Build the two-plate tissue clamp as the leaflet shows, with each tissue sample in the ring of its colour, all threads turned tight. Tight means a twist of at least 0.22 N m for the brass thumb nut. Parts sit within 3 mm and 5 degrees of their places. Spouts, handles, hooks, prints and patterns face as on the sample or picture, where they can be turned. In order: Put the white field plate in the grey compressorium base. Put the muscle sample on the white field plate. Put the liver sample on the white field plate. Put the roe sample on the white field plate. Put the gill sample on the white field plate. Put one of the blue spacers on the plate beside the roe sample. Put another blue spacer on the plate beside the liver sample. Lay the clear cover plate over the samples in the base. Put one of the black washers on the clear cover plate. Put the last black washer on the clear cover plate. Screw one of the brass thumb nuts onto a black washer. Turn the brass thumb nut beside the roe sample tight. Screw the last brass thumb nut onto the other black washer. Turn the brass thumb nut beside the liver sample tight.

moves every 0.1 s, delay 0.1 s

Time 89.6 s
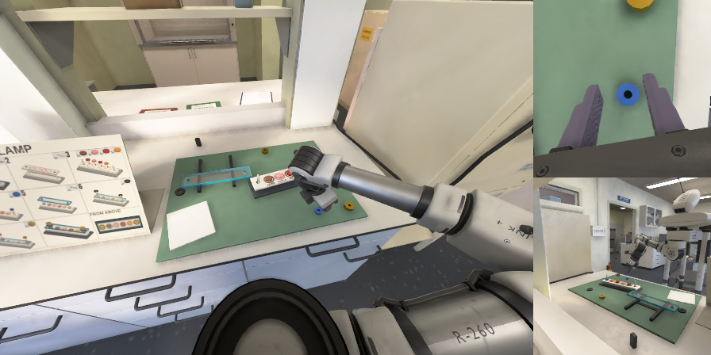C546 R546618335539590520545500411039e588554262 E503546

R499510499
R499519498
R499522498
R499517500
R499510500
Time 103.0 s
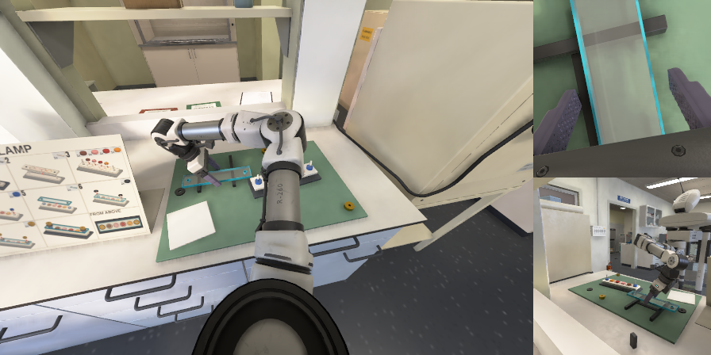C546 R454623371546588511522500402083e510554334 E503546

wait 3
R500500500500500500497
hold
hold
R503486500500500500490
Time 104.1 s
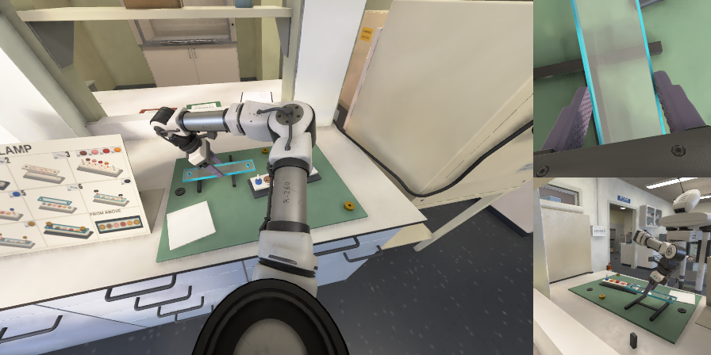C546 R460612371546588512524500403059e514549332 E503546

R557483500499497500500
R559490499499497500500
R560494499500497500500
R560494499500496500500
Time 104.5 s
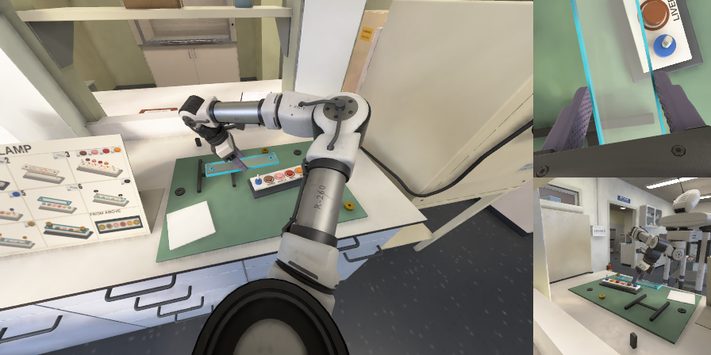C546 R480606371545588513528500404059e534542324 E503546

R560495499500496500500
R560497499500497499500e546507472
R558501499500497499500e544518475
R547508500
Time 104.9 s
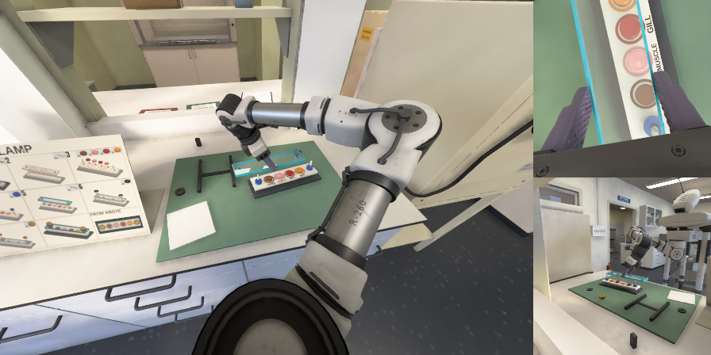C546 R507605371545588516533500406059e552541312 E503546

R534513500500498500500
R517510500
R506504499
R500500500
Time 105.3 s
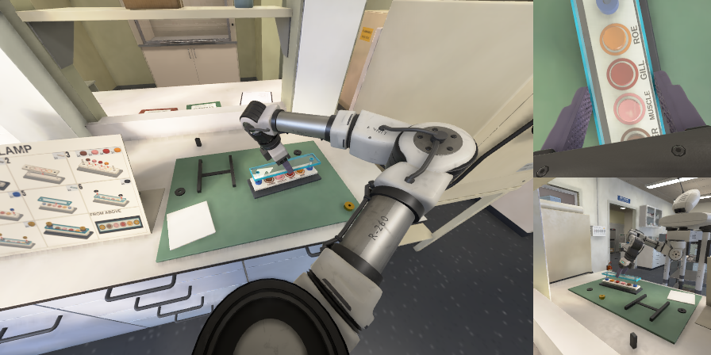C546 R519609371544588517535500406059e563546305 E503546

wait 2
R500501500
R499503501
R499505501
R499505501
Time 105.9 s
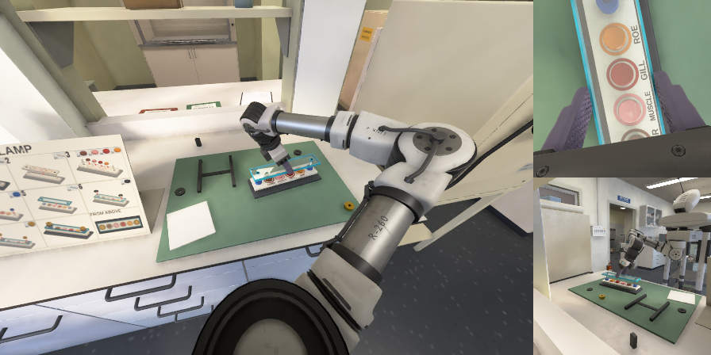C546 R519609371544588517535500406059e563546305 E503546

R500505500
R500505500
R500505500
R500505500
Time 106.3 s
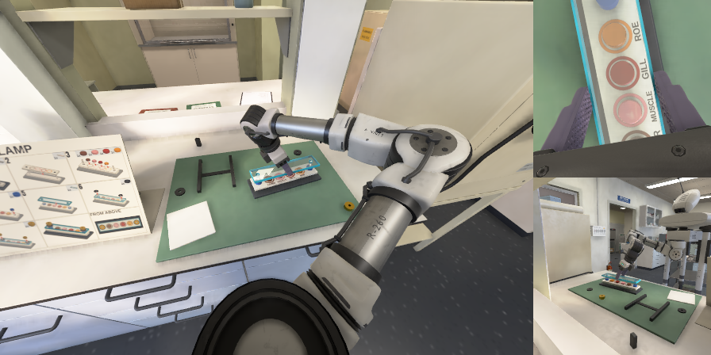C546 R519612371544588517535500406059e563547306 E503546

R500505499
R500505499
R500505500
R500505500
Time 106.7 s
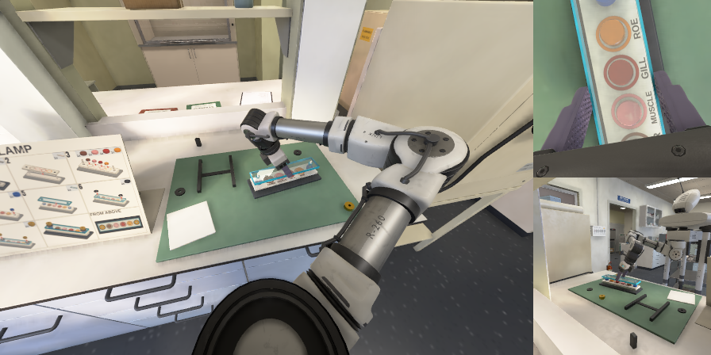C546 R519614371544588517535500406059e563548306 E503546

R500505500
R500505500
R500505500
R500505500
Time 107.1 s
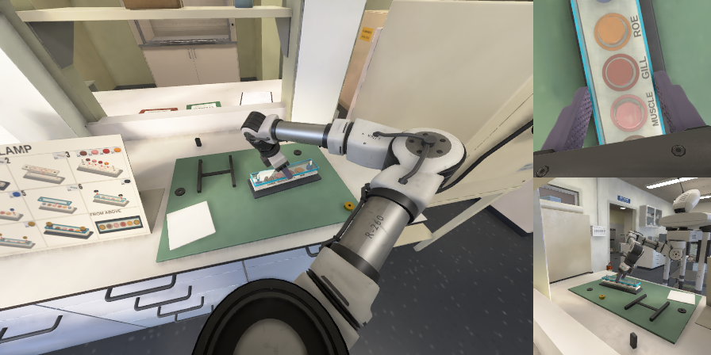C546 R519616371544588517535500406059e563549307 E503546

R500505500500500500513
hold
hold
hold
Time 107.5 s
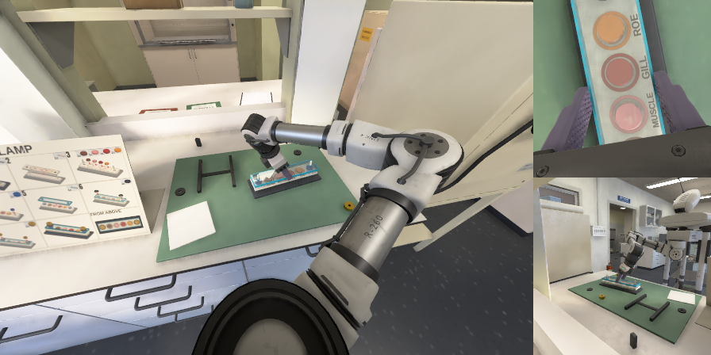C546 R519617371544588517535500406059e563550307 E503546

hold
hold
hold
hold
R498486500500497500500
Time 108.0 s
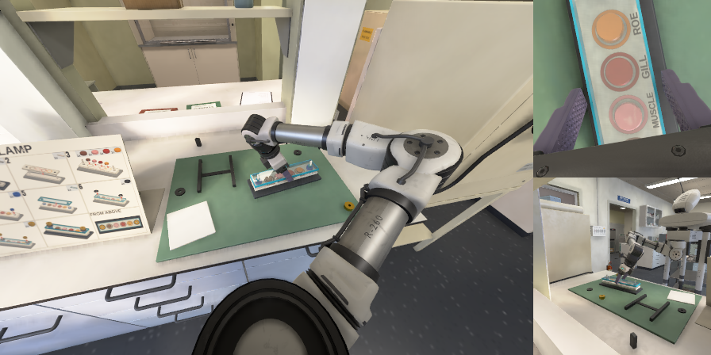C546 R519618371544588517535500406072e563550307 E503546

R494471500500492500478
R480462498500485500500
R465465496500478500500
R452477495500474500500
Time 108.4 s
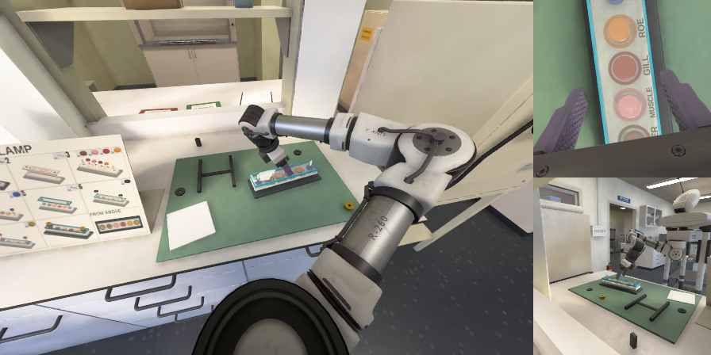C546 R516609371542588521545500411064e563546305 E503546

R447490494500473500500
R446501493500473500500e489514518
R447505493500472500500e491525522
R449508494500472501500e490523520
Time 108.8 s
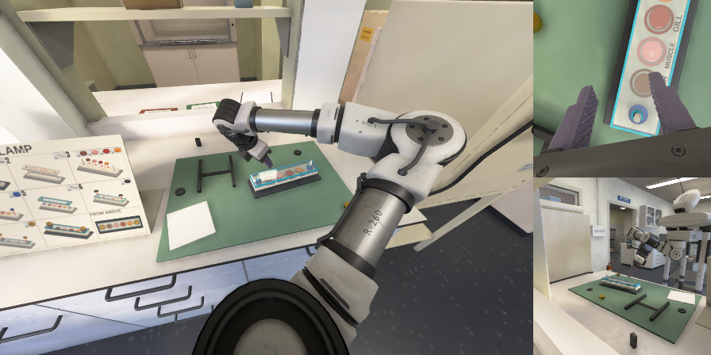C546 R496603368532588535574500433050e558544309 E503546

R450507494500473500500e487512517
R450507493500473500500
R450507493500473500500
R450508493499473501500
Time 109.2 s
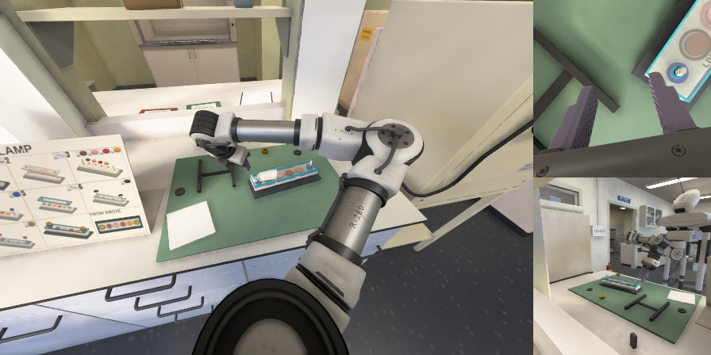C546 R478605366519588544592500461050e553551316 E503546

R450507493499473501500
R449507493500472500500
R448507492500472500500
R447508492500473500500
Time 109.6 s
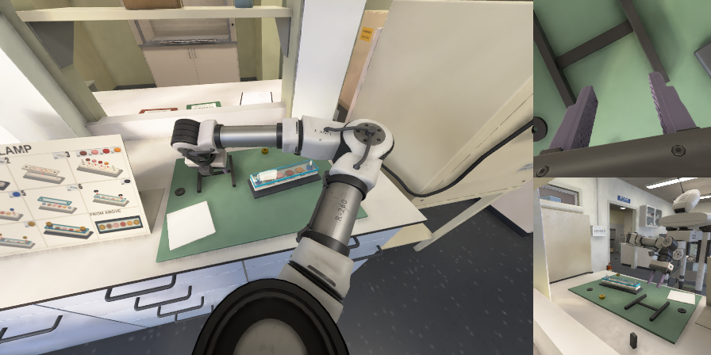C546 R455608363499588547600500503050e545554323 E503546

R446508492500473501500
R444511491500473501500
R444515490500474500500
R455519492500479500500
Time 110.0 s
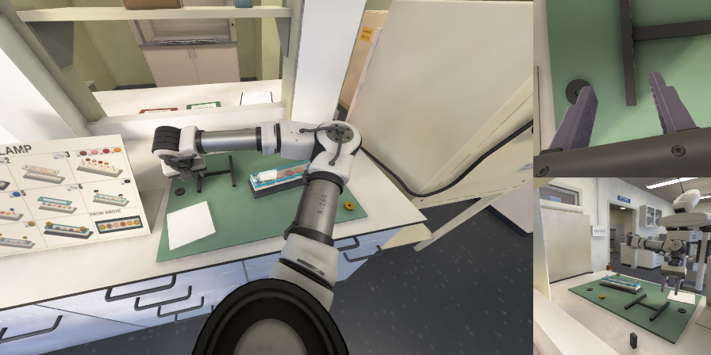C546 R434612359481588543592500540050e535558329 E503546

R469521495500484501500
R486515498500492501500
hold
R500500500
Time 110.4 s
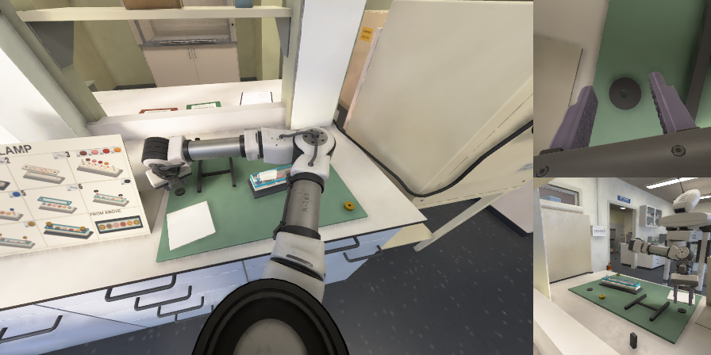C546 R420619357472589537580500560050e526564333 E503546

R500499500500500500500
hold
hold
R501509500
R501517500
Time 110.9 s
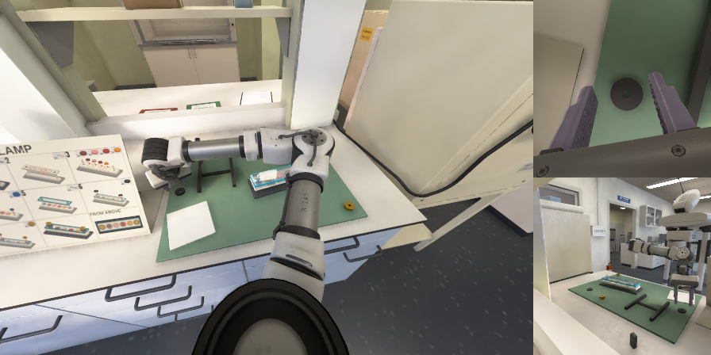C546 R419619357472588537580500560050e526564333 E503546

R500520500
R500515500
R500508500
hold
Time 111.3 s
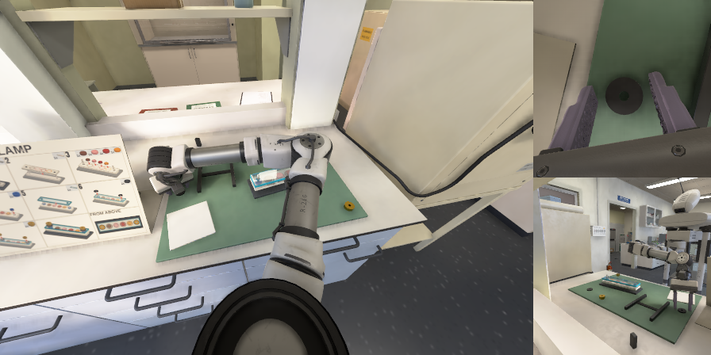C546 R420626357472588537580500560050e526567334 E503546

hold
R500500500500500500483
hold
hold
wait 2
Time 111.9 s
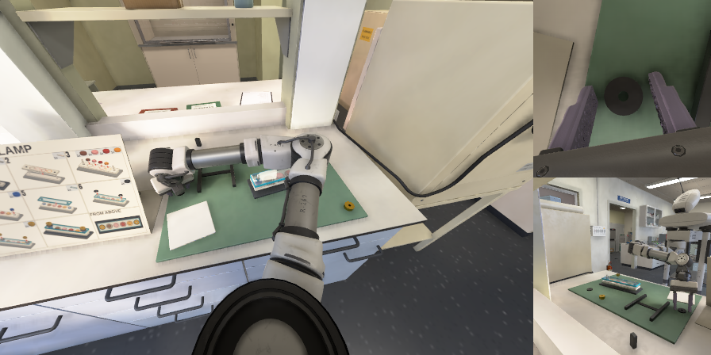C546 R420626357472588537580500560046e526567334 E503546

hold
hold
hold
R506488500500503500490
R514477501500507500490
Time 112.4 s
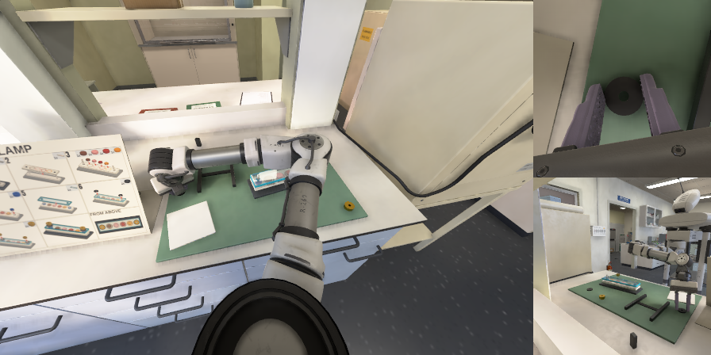C546 R420626357472588537580500560034e526567334 E503546

R527473503500513500490
R537478503500518500500
R542483504500521500500
R542487503500522500500
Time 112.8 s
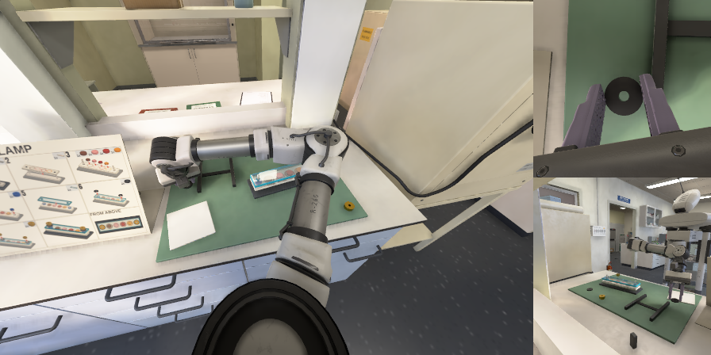C546 R431617358480588542590500543034e532562331 E503546

R541489504500522500500
R540491504500522499500
R539491503500521499500
R539491503500521500500
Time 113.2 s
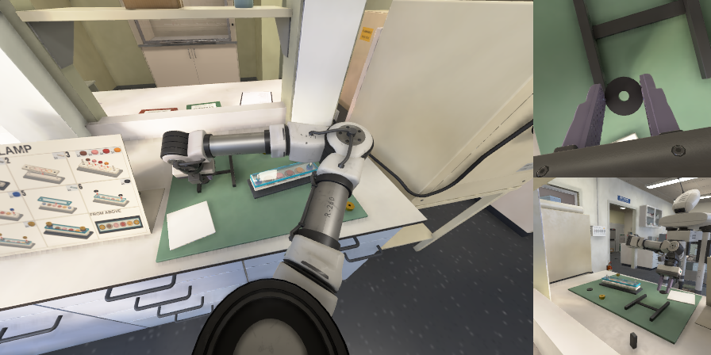C546 R447612359493588546599500514034e541557326 E503546

R539492503500521500500
R539492503499522500500
R539492503499522500500
R539491503500521500500
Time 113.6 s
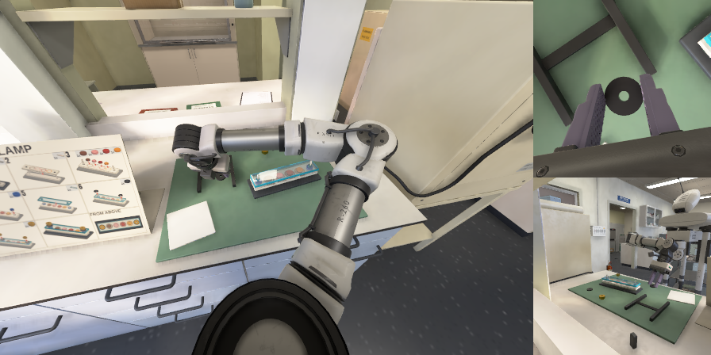C546 R463609360507589546599501485034e548554321 E503546

R540492502500521499500
R542492502500521499500
R544494503500522499500
R545496503500521500500
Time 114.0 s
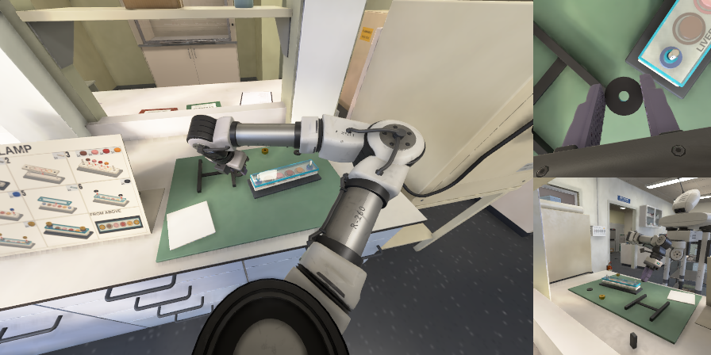C546 R477606361519588543592500460034e554551315 E503546

R538504502500518500500
R529510501500513500500
R516510501500507500500
hold
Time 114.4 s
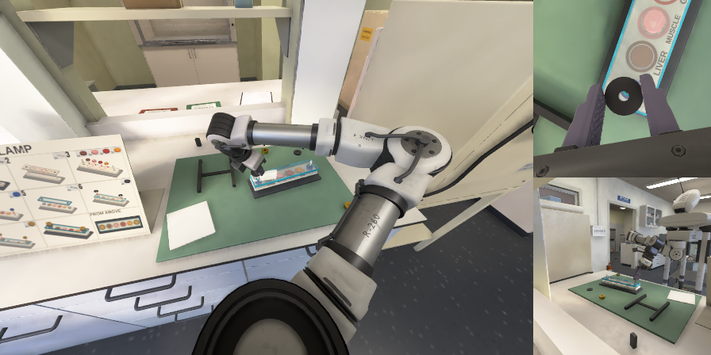C546 R493607362529588537579500438034e561550310 E503546

hold
hold
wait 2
R499502500
R499504500
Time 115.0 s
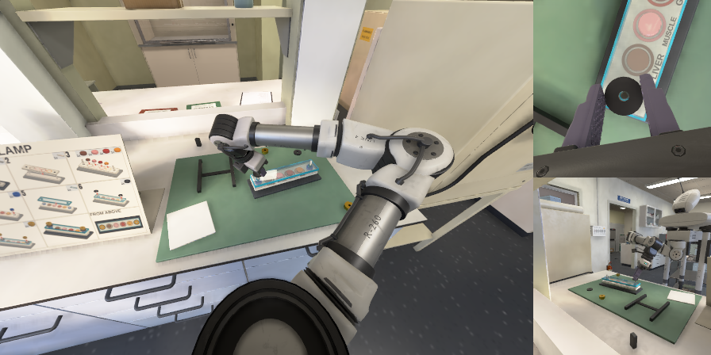C546 R494608362529588536577500437034e562551309 E503546

R500506500
R500506500
R500506500
R500505500
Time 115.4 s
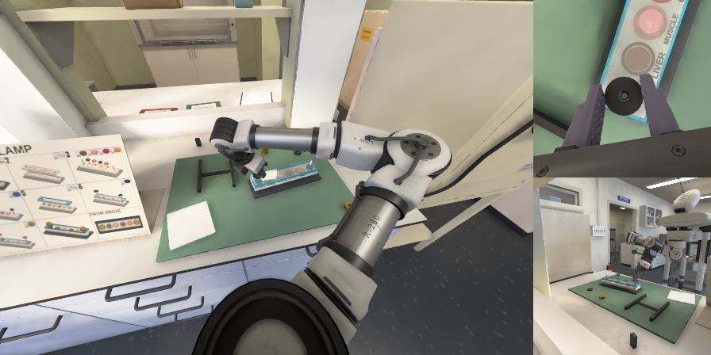C546 R494610362529589536578500437034e562552310 E503546

R500505500
R500505500
R500506500
R500506500
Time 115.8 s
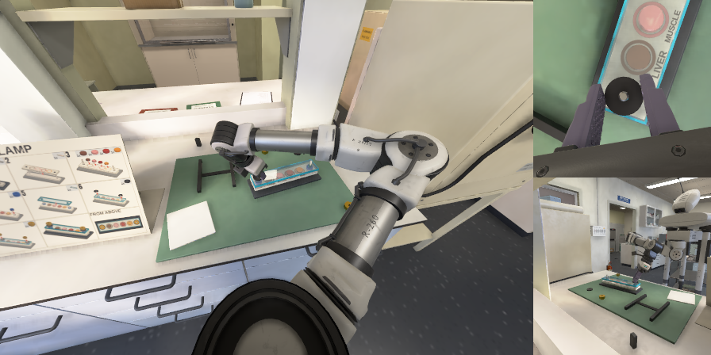C546 R494612362529588536578500437034e562552310 E503546

R500506500
R500505500500500500511
R500503500
hold
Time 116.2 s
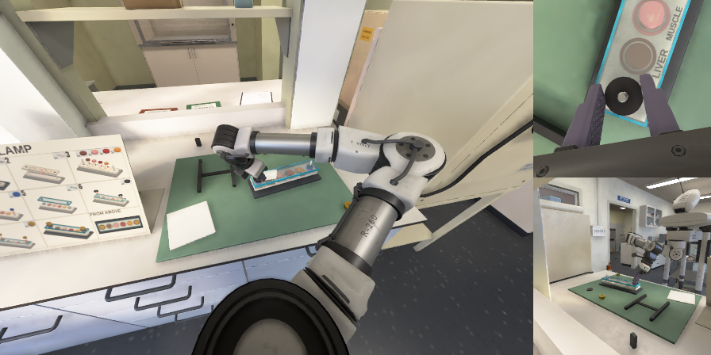C546 R494614362529588536577500437034e562554310 E503546

hold
hold
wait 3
R505490506
R511481514500499499505
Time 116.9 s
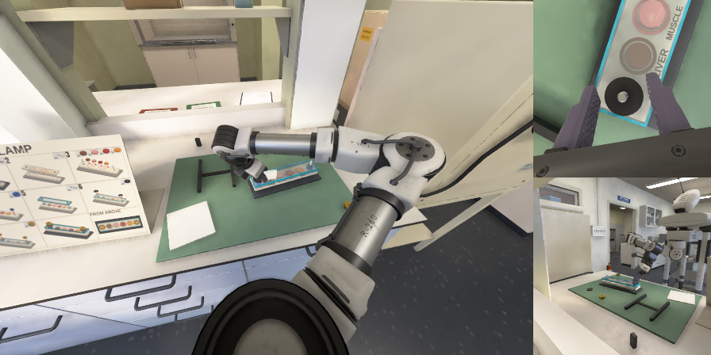C546 R494615362529588536578500437045e562554310 E503546

R523481528501497499500
R532490539501496499500
R538499546501495499500
R538503547501494499500
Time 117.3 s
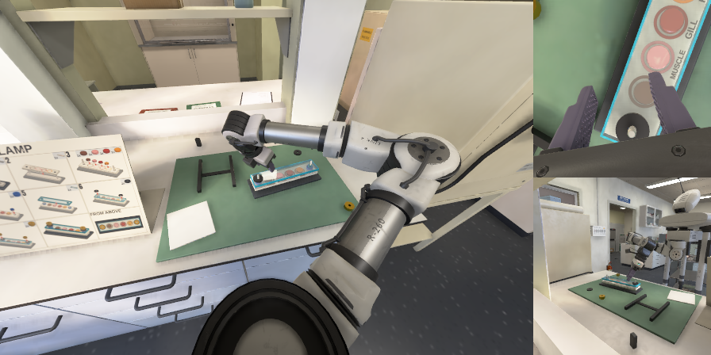C546 R500609370529588538579500439050e565552307 E503546

R538505547501494499500
R538506547502494499500
R538507547502494499500
R538508547502494499500
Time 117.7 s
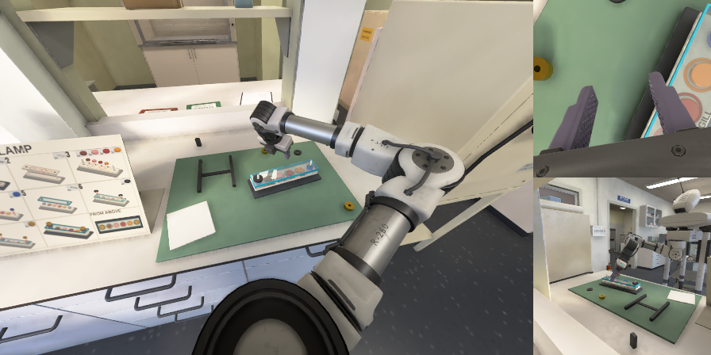C546 R517610391527587541584500446050e567556306 E503546

R537509547502494499500
R535512545502495499500
R528518535501496500500
R519521524501497500500
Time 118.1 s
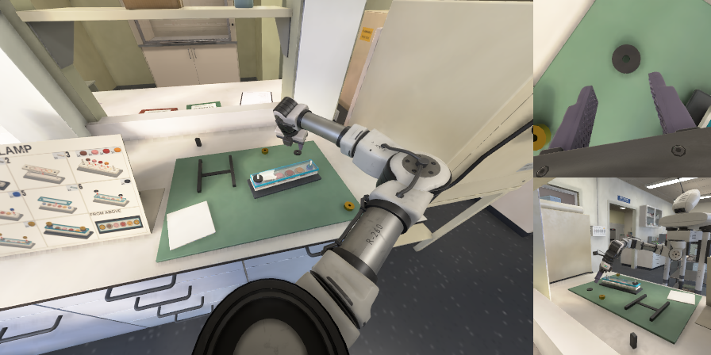C546 R532613410524586544588500452050e567562308 E503546

R509516512
hold
hold
hold
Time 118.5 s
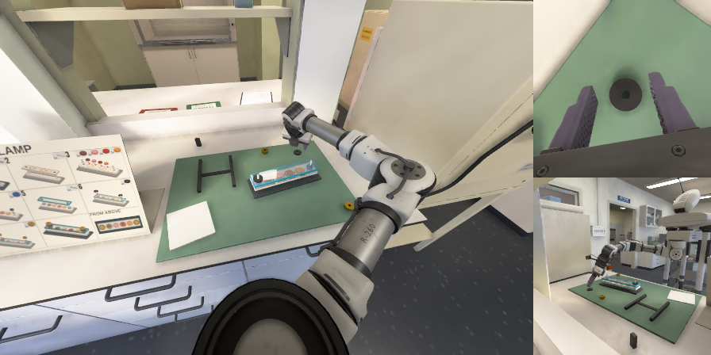C546 R537619416523586546589500455050e566566310 E503546

hold
R500508501
R500516501
R500519501
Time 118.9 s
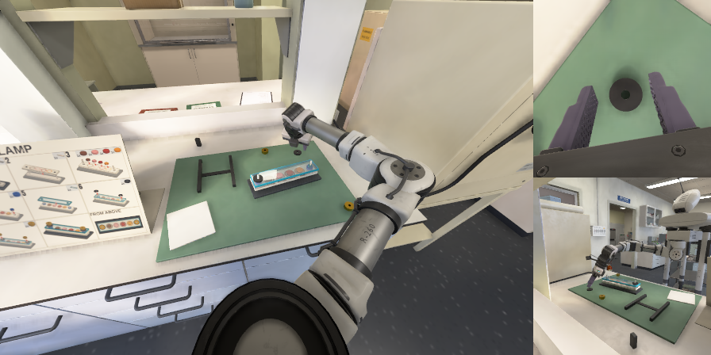C546 R537621416523586546589500455050e566567310 E503546

R500515500500499500500
R499508500
hold
R500500500
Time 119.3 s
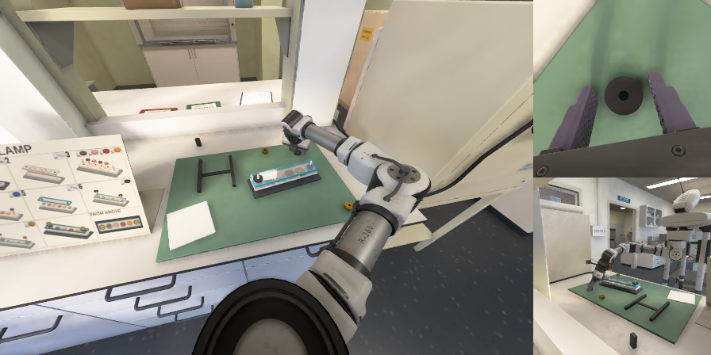C546 R537626416523586546590500456050e566570310 E503546

R500500500500500500483
hold
R500500500
hold
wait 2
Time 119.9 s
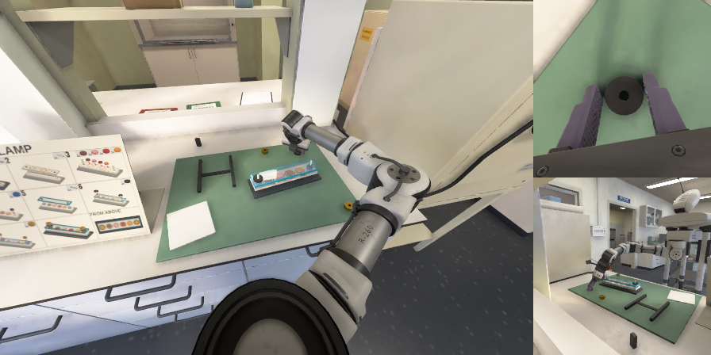C546 R537626416523586546590500456035e566570310 E503546

hold
hold
R501489496500501500490
R502479490500502500490
R504471476500505500490
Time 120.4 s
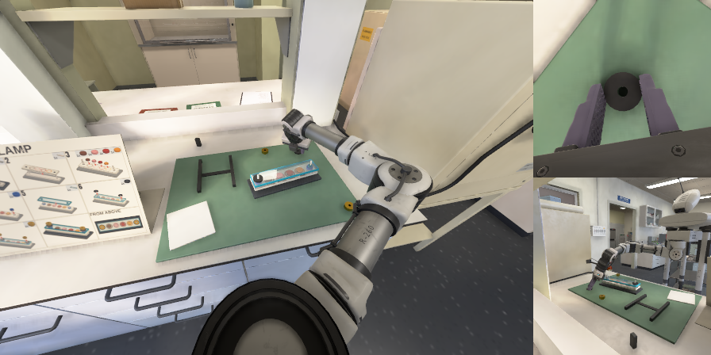C546 R537624415523586546589500455033e567569310 E503546

R507471464500507500500
R508472455500509500500
R509475452500509500500
R509479450499509500500
